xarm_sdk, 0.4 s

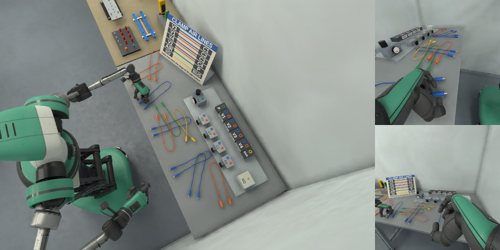R 410 -261 321, 8 71 -70, 98 9 20, 15, tips 17 26 106, 17 68 107, 6 44 75, -10 40 66, -21 39 59. L 483 312 14, -34 -37 -86, -73 69 -1, 14, tips 17 -26 107, 17 -68 107, 6 -44 75, -9 -40 66, -21 -39 60. Base. Camera 577 -460 1425, 10 35 -93, 96 -27 0
right.set_servo_cartesian([409.9, -261.0, 320.7, 164.1, -43.0, 106.5])
right.set_gripper_position(130)
right.move_thumb(16.8, 26.1, 106.3)
right.move_index(17.3, 67.9, 107.5)
right.move_middle(6.5, 43.7, 74.7)
right.move_ring(-9.7, 40.0, 65.9)
right.move_little(-21.1, 38.9, 59.3)
left.set_servo_cartesian([482.8, 312.1, 13.8, -179.4, -30.3, -133.7])
left.set_gripper_position(128)
left.move_thumb(17.4, -26.2, 106.6)
left.move_index(17.3, -67.9, 107.5)
left.move_middle(6.5, -43.5, 74.6)
left.move_ring(-9.5, -39.7, 66.4)
left.move_little(-21.2, -38.9, 59.6)
base.move(0.0, 0.0, 0.0)

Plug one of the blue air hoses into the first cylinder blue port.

right.set_gripper_position(135)
right.move_thumb(16.8, 26.0, 106.4)
right.move_index(17.1, 67.4, 107.6)
right.move_middle(6.5, 43.7, 74.8)
right.move_ring(-9.7, 40.1, 65.8)
right.move_little(-20.9, 38.8, 59.3)
left.set_servo_cartesian([483.1, 312.0, 4.3, -179.4, -30.2, -133.7])
left.set_gripper_position(129)
left.move_thumb(17.5, -26.2, 106.6)
left.move_index(17.0, -67.5, 107.8)
left.move_middle(6.5, -43.6, 74.8)
left.move_ring(-9.5, -39.7, 66.6)
left.move_little(-21.5, -39.0, 59.1)
base.move(0.0, -0.1, 0.0)
